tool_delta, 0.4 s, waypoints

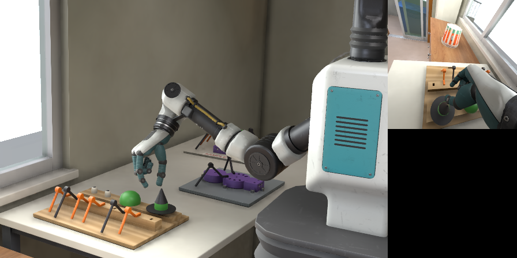R -90 547 1597, 14 95 -27, -88 0 -47, 12, tips 15 27 125, 15 66 125, 6 43 74, -10 40 66, -22 39 60. Base. Camera 663, 1 24 97, 100 -3 0

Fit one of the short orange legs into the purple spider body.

R538588522516496445501t500500500i500500500m500500500r500500500l501500499 B500500500
